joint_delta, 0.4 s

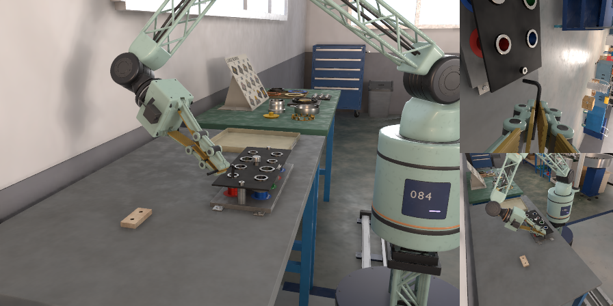R joints 60 52 87 41 86 -61, 578 -501 920, 31 78 -55, 16 53 83, 5. Torso joints 37. Base. Camera 1432 -188 1218, -91 -30 -29, -31 95 -1

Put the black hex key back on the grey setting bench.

R464484436433395265495 B500500500
